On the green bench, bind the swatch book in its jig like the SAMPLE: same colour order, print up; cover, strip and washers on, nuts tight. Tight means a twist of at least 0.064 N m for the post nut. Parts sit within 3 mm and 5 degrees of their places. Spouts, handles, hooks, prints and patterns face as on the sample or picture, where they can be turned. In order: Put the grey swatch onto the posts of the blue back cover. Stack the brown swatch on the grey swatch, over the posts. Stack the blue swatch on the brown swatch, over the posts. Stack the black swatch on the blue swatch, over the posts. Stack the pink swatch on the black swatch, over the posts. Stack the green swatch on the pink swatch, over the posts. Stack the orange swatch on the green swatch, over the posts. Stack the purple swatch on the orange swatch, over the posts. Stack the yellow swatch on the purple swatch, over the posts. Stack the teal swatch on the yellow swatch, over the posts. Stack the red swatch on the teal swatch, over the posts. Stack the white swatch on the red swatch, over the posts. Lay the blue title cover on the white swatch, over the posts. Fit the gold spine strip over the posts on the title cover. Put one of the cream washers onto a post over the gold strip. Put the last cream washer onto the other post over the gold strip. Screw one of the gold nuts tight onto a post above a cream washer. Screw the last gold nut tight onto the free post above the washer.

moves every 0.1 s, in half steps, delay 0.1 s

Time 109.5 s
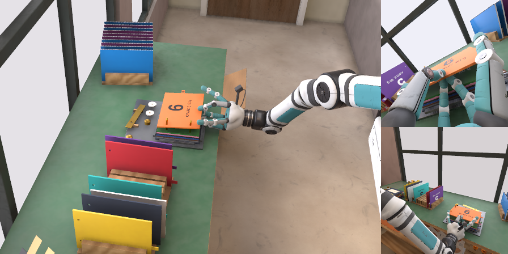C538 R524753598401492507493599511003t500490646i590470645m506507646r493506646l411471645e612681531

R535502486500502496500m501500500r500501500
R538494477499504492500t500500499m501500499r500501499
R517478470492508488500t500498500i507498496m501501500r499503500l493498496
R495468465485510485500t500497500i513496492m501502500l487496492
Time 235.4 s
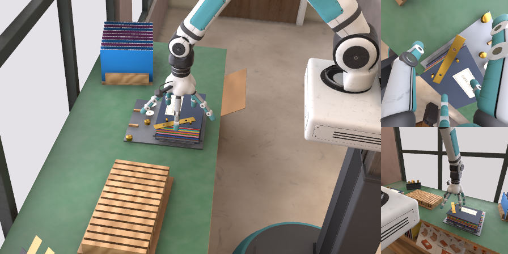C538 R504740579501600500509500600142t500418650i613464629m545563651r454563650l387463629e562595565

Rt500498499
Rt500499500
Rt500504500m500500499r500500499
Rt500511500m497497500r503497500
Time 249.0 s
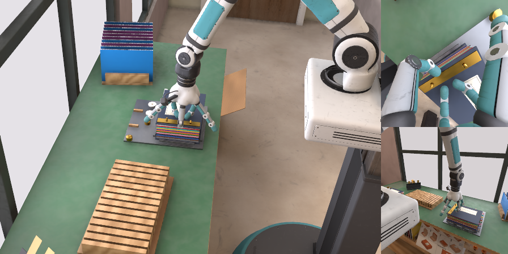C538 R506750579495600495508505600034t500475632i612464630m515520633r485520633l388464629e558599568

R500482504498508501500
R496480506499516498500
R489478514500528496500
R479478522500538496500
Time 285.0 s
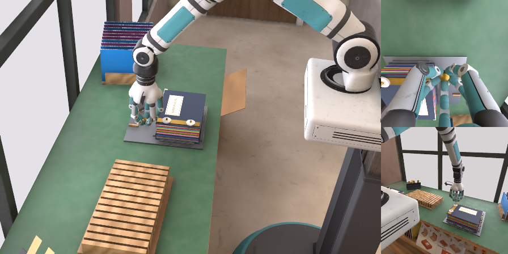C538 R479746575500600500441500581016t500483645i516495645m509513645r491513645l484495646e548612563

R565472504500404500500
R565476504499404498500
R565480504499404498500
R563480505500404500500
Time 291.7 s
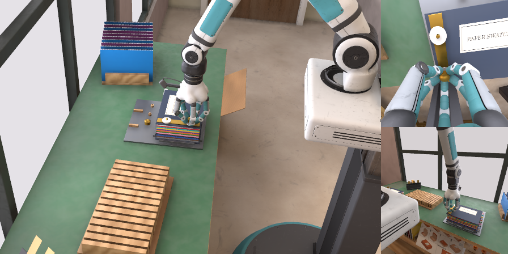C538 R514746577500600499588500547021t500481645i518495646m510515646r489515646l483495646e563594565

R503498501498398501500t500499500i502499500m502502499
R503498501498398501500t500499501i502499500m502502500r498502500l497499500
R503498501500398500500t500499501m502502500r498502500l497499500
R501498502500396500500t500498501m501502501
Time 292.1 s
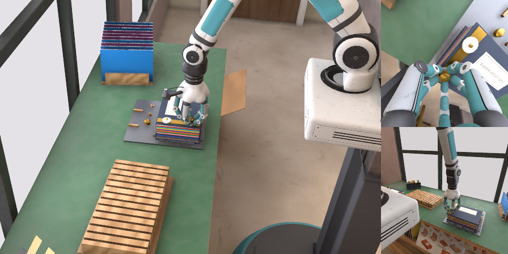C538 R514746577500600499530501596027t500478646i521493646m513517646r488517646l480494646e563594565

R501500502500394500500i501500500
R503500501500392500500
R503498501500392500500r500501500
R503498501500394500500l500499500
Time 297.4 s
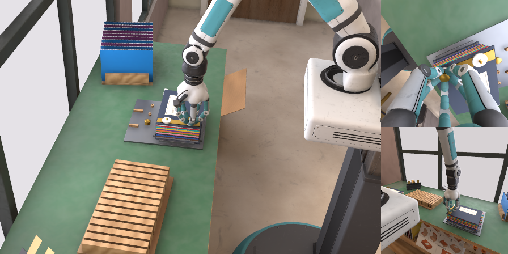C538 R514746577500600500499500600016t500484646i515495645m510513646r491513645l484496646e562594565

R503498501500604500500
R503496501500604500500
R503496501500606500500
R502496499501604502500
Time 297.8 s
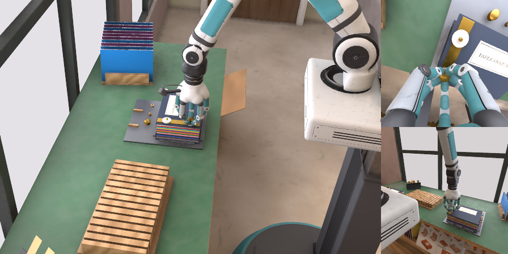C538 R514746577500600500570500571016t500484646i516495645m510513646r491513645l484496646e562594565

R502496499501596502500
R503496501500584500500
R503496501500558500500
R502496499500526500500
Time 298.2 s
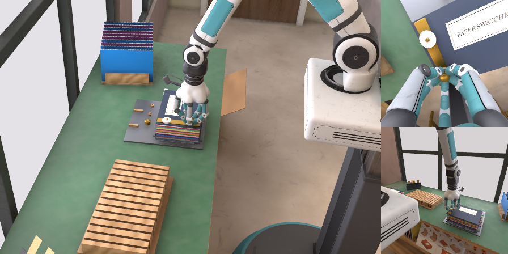C538 R514746577499600500600501508016t500484646i516495645m510513646r491514645l484496646e563594565

Rt500507496i492502496m491492494r505494496l509502495
Ri493502497m492493495r504495497l508501496
Ri492502496m491492494r504494496l509501495
R503496501500500500500t500504498i496501498m496496497r502497498l504501498
Rt500501500i499500500m500499500r500500499l500501500
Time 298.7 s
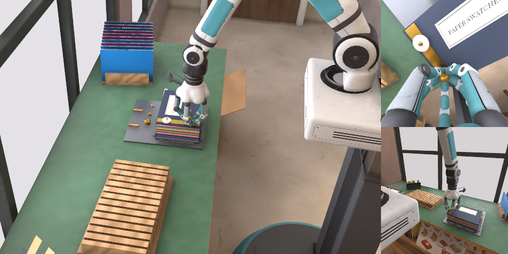C538 R514746577499600500600501496016t500484646i516495646m510513646r491514645l484495646e563594565

R503498501500482500500t500499500i501500500m500501500r500501500
R502498499500448500500m500501500l499500500
R502498499499420498500t500499499i501499499m500501499r500501499
R503498501499404498500t500499499i501499499m501501499r499501499l498499499
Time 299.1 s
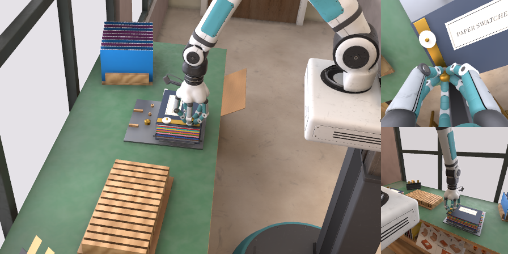C538 R514746577500600500598500522020t500483647i518495646m511515647r490515645l483495646e563594565

R501498502500396500500t500494500i504498499m503504499r497504500l495498500
R501498502500394500500t500493500i505498500m504504500r496504501
R503498501500394500500t500495501i504499501m502503501r497503502
R503498501498392501500m501502501l498499501
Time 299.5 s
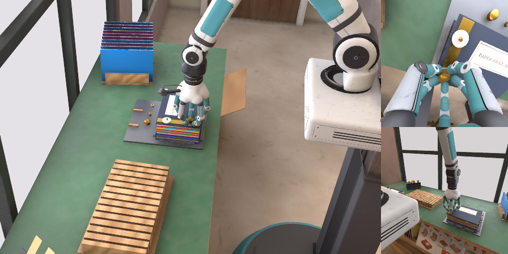C538 R514746577501600500555499584030t500476646i522493645m514518646r487518645l479494646e562594565

R503498501498392501500
R501498502500394500500
R501498502500394500500
R503500501500396500500
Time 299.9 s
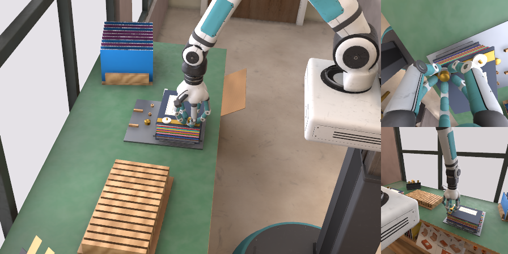C538 R514746577500600500477500597032t500475647i523493646m514519647r486519647l477493647e562594565

R503500501500398500500
R502498499498398501500
R502498499498398501500
R503498501500398500500
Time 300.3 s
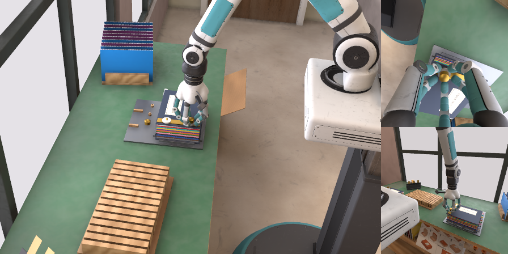C538 R514746577500600500416500554032t500475647i523493646m514519647r486519647l477493647e562594565

R503498501500398500500
R501498502500398500500
R501498502500398500500
R503498501500398500500
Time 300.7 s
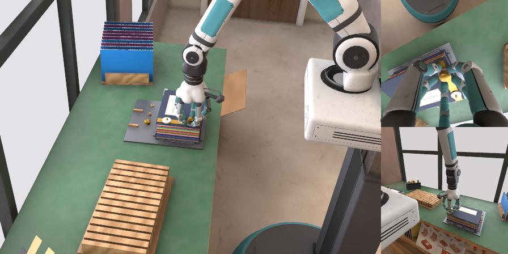C538 R514746577500600500402500480032t500475647i523493646m514519647r486519647l477493647e562594565

R503498501500398500500
R503498501500398500500
R503498501500398500500
R503498501498396501500
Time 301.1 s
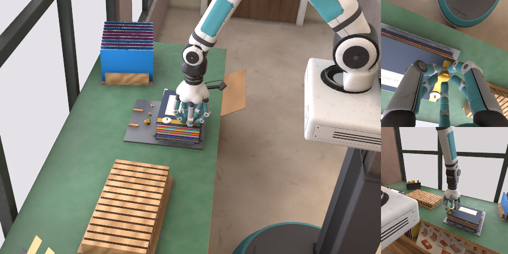C538 R514746577500600500443500418032t500475647i523493646m514519647r486519647l477493647e562594565

R501498502498394501500
R501498502500394500500
R502500499500392500500
R502500499500392500500
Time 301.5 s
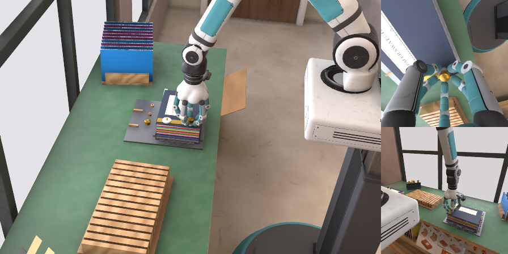C538 R514746577500600500519500402032t500475647i523493646m514519647r486519647l477493647e562594565

R503498501501394502500
R503498501499404503500
R503498501498416501500
R503498501500444500500
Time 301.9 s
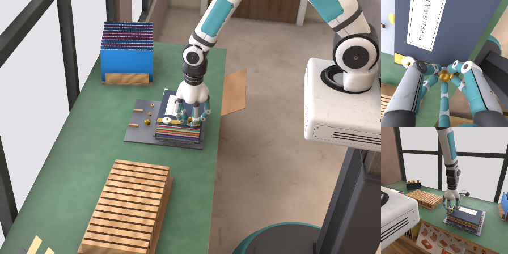C538 R514746577500600500581500442032t500475647i523493646m514519647r486519647l477493647e562594565

hold
R501498502500496500500
hold
Rt500502499l501500500
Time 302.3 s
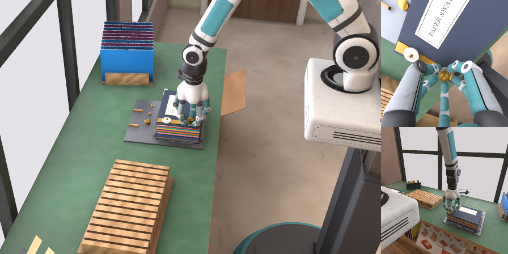C538 R514746577500600500590500457032t500475647i523493646m514519647r486519647l477493647e562594565

Rt500505499i497501500m498497500r502497500l504501500
R503498501500502500500t500505500i496501500m497496500r503496500l505501500
R503498501500506500500t500504500i496501500m497496500r503496500l505501500
R502498499500512500500t500504500i496501500m497496500r503496500l505502500
R502498499500532500500t500504500i496501500m497496500r503496500
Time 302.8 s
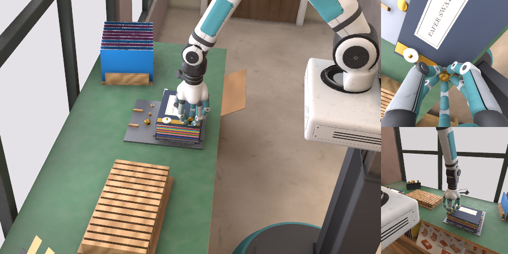C538 R514746577500600500589500455024t500481647i520494646m512516647r488516647l482494647e562594565

R503498501500558500500t500501500i498501500m499499500r501499500l501500500
R503500501500580500500t500502498i496501497m497496497r503496497l505501497
R503500501500596500500t500506496i492503495m494492494r505493494l510502494
R503498501500604500500t500509495i489504493m492490493r507490493l513504492
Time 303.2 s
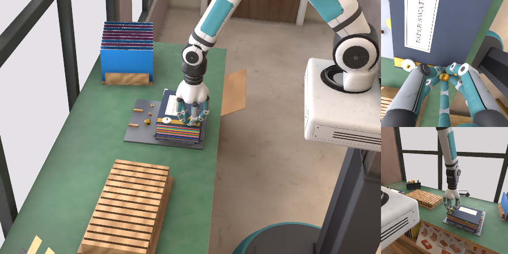C538 R514746577500600500557500418018t500483646i517494646m510513646r491513646l484495647e562594565

R503498501500606500500i489504494
R503496501500606500500
R503496501500606500500l512502494
R503496501500606500500
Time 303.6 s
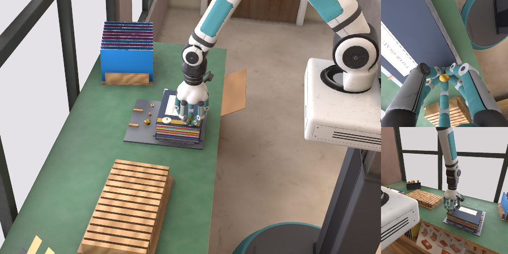C538 R514746577500600500491500400016t500484646i516495645m510513646r491512645l485496646e562594565

R503496501500604500500l513502493
R503496501500604500500
R503496501500606500500
R503496501500606500500
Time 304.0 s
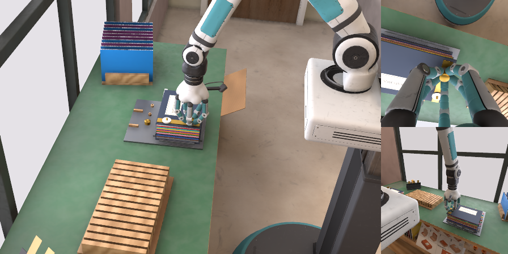C538 R514746577500600500423500436016t500484646i516495645m509513646r491512645l485495646e562594565

R502496499500606500500
R502496499500606500500
R502496499500606500500
R503496501500606500500
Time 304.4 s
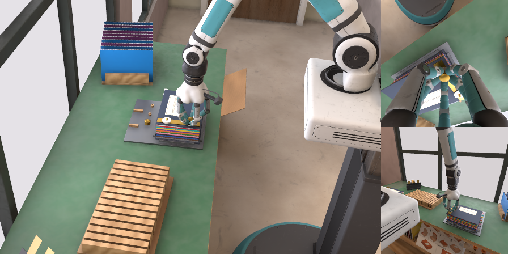C538 R514746577500600500401500510016t500484646i516495645m509513646r491512645l485495646e562594565

R503496501500606500500
R502496499500606500500
R502496499500606500500
R502496499500606500500
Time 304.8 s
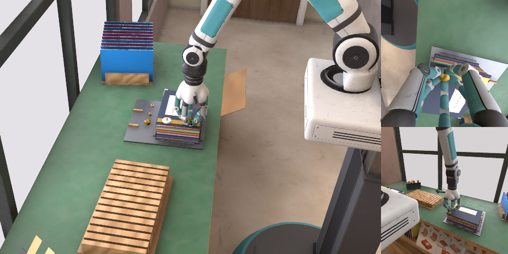C538 R514746577500600500438500578016t500484646i516495645m509513646r491512645l485495646e562594565

R500496500500606500500
R501496502501606502500
R501496502501606502500
R500496500500606500500
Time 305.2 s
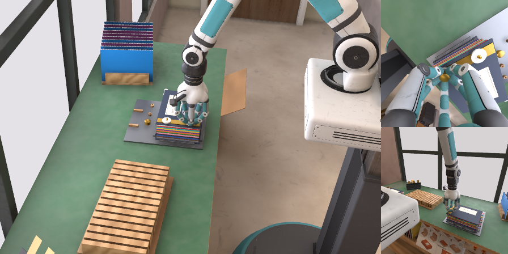C538 R514746577500600500513500599016t500484646i516495645m509513646r491512645l485495646e562595565

R500496500500606500500i490502495r507492495l513502493
R503496501500604500500
R503496501501604502500
R501498502501602502500
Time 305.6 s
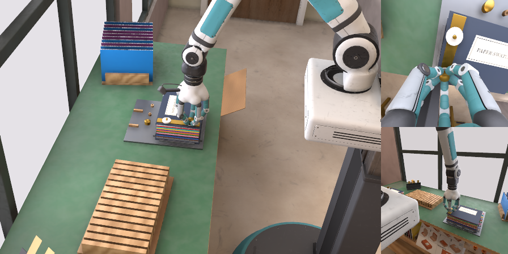C538 R514746577501600500579500561016t500484646i516495645m509513646r491512646l485495646e562595565

R501496502500590500500
R501496502500568500500
R501498502500536500500
hold
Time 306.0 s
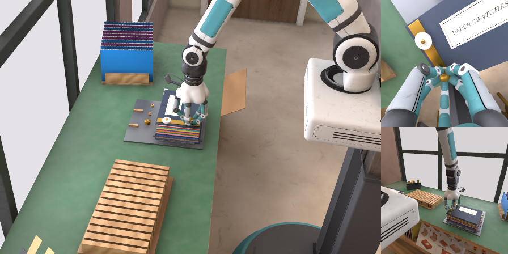C538 R514746577500600500600500500016t500484646i516494645m510513646r491513646l485495646e562595565

hold
R501496502500500500500t500507496i491502495m493493494r505493495l512501494
R501496502500496500500t500503499i496501498m497497498r502497498l505500498
R503498501501468502500t500499500i501500500m501500500r500501500l499500500
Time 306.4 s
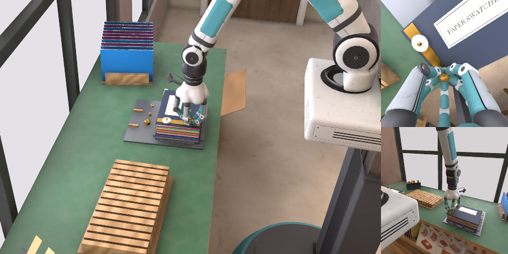C538 R514746577501600500600499495016t500484646i516494645m509513646r491513646l485495646e562595565

R503496501501436502500m501500500
R503498501498414501500t500499500i501499500m501500500r500501500
R503498501498402501500t500499500m501500500l499500500
R503498501500398500500t500498500i502499500m501501500r499502500l498499500
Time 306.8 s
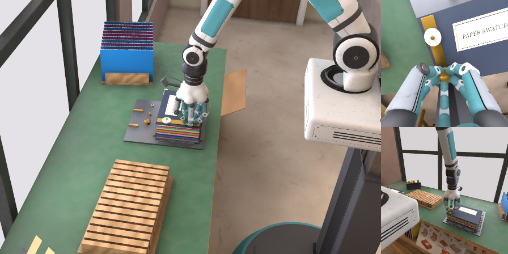C538 R514746577500600500594500535020t500482646i518494646m511514646r489514646l483495646e562594565

R503498501500398500500t500496499i503499499m503503499r498503499l496499499
R503498501500398500500i502499500m503503499l497499500
R503498501500398500500t500498500m502503500r498503500l496499500
R503500501498398501500t500498501i502500501
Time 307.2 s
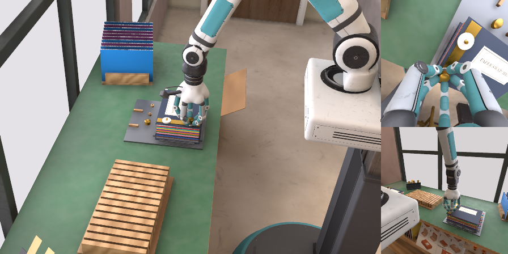C538 R514746577500600500543500590026t500478645i520493645m513516646r488516646l480494646e562594565

R501500502498396501500i502500501m501502501r499502501l498499500
R501498502500394500500
R503498501500392500500
R503498501500392500500
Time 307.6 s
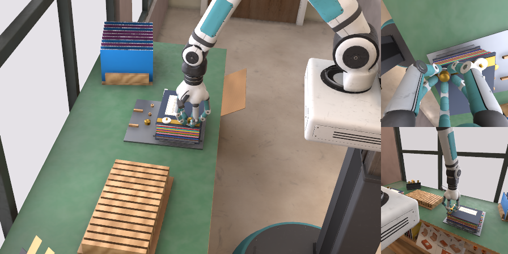C538 R514746577500600500467500594030t500477646i522493646m514519646r487519646l478493646e562595565

R503498501500394500500
R502498499500394500500
R502498499500394500500
R501498502500392500500
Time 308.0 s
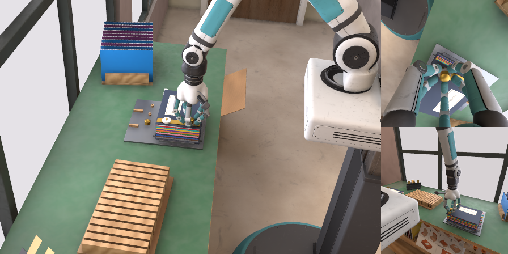C538 R514746577500600500409500541031t500477646i522493646m514519646r487519646l478493646e562595565

R501498502500392500500i501500500
R503498501500394500500
R503498501500394500500
R503498501500394500500
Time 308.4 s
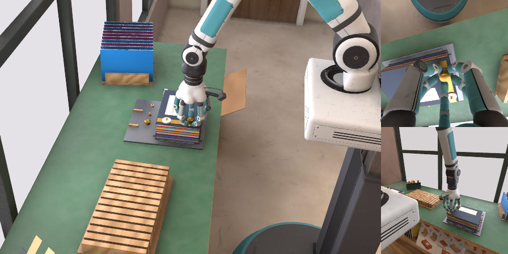C538 R514746577500600500407500463031t500477646i522493646m514519646r487519646l478493646e562594565

R503500501500394500500
R503500501500394500500
R503498501500396500500
R503498501500398500500
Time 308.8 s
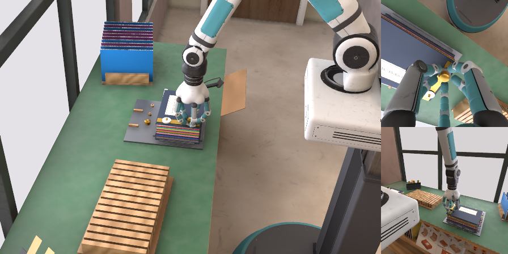C538 R514746577500600501462501408031t500477646i523493646m514519646r487519646l478493646e562594565

R503498501500398500500
R503498501500398500500
R503498501500398500500
R503498501500400500500
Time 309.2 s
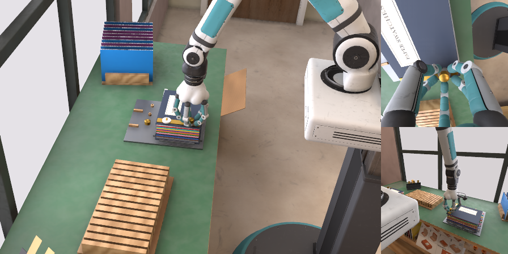C538 R514746577500600501537501407031t500477646i523493646m514519646r487519646l478493646e562594565

R501498502500408500500
R501498502500424500500
R503498501500456500500
R503498501500484500500
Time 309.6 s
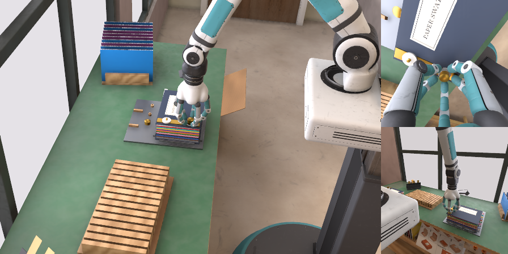C538 R514746577500600501587501451031t500477646i523493646m514519646r487519646l478493646e562594565

hold
hold
R502500499498502501500t500501500i499500500m499499500r501499500l501500500
R502500499498504501500t500504500i496501500m497496500r503496500l504501500
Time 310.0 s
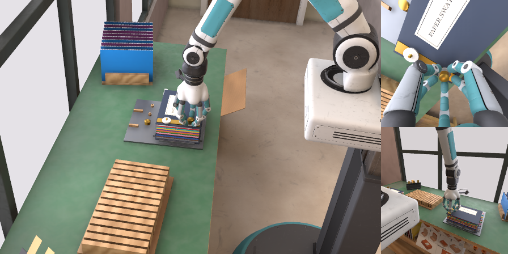C538 R514746577500600501590501457031t500477646i523493646m514519646r487519646l478493646e562594565

R503498501500508500500
R503498501500516500500t500504500i496501500m497496500r503496500l504501500
R503498501500538500500t500504500i496501500m497496500r503496500l504501500
R503498501500564500500t500504500i496501500r502497500l504501500
